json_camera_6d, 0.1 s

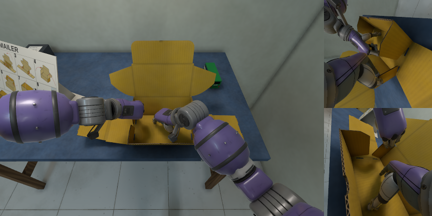R 7 91 652, 1 62 78, -70 -55 45, 63, tips 14 -5 124, 13 102 124, 6 44 73, -10 41 65. L -114 1 627, -14 -18 97, -98 -13 -16, 0, tips 16 -37 124, 17 -50 125, 6 -45 63, -10 -43 56. Base. Head 0 52. Camera 583, 0 -62 -79
{"right": {"position": [0.007, 0.091, 0.652], "rotation": [-0.711, 0.556, -0.431, -0.703, -0.553, 0.447], "gripper": 0.063, "thumb": [0.014, -0.005, 0.124], "index": [0.013, 0.102, 0.124], "middle": [0.006, 0.044, 0.073], "ring": [-0.010, 0.041, 0.065]}, "left": {"position": [-0.114, 0.001, 0.627], "rotation": [-0.160, 0.974, 0.160, -0.977, -0.134, -0.163], "gripper": 0.000, "thumb": [0.016, -0.037, 0.124], "index": [0.017, -0.050, 0.125], "middle": [0.006, -0.045, 0.063], "ring": [-0.010, -0.043, 0.056]}, "base": [0.000, 0.000, 0.000], "head": [-0.002, 0.906]}

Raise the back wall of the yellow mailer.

{"right": {"position": [0.008, 0.101, 0.658], "rotation": [-0.711, 0.554, -0.434, -0.703, -0.527, 0.478], "gripper": 0.060, "thumb": [0.015, -0.004, 0.125], "index": [0.015, 0.098, 0.126], "middle": [0.006, 0.044, 0.073], "ring": [-0.010, 0.041, 0.065]}, "left": {"position": [-0.116, 0.015, 0.625], "rotation": [-0.167, 0.970, 0.176, -0.975, -0.137, -0.173], "gripper": 0.000, "thumb": [0.017, -0.056, 0.117], "index": [0.020, -0.032, 0.117], "middle": [0.006, -0.045, 0.063], "ring": [-0.010, -0.042, 0.056]}, "base": [0.000, 0.000, 0.000], "head": [-0.002, 0.906]}
